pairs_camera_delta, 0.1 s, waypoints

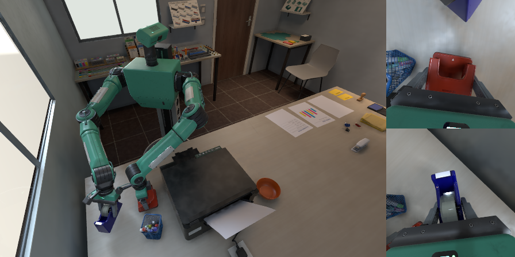R -395 398 831, -3 95 32, -99 -7 13, 51. L -247 355 913, 3 75 66, -30 -62 72, 101. Base. Camera 927, -2 -75 -67

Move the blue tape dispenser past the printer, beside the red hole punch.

R: position x=+0 y=+23 z=+13 rotation rx=-0.4 ry=+0.3 rz=+0.4 grip=-10 | L: position x=+1 y=+12 z=+11 rotation rx=-0.1 ry=+0.2 rz=-0.1 grip=-10 | base forward=+0 left=+0 turn_left=+0.0
